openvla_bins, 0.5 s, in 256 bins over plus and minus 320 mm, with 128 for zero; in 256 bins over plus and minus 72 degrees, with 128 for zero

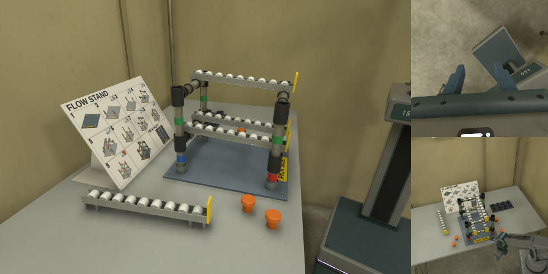R 669 -152 615, -6 91 41, -36 -40 84, 50. Base. Camera 1227, 0 -90 -43

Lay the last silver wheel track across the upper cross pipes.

128 128 128 128 128 128 116 134 128 129
